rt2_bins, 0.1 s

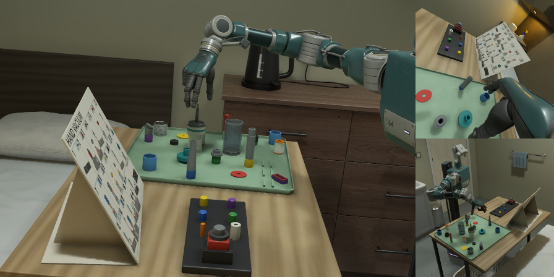R 489 -420 200, 0 0 -100, 68 73 0, 95, tips 15 -8 124, 24 102 125, 6 102 126, -10 40 66, -21 39 60. Base. Camera 880 1192 615, -24 -92 -31, -97 23 7

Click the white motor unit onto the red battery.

0 125 109 128 128 128 123 4 128 128 128 128 128 128 128 128 128 128 128 128 128 128 128 128 128 128
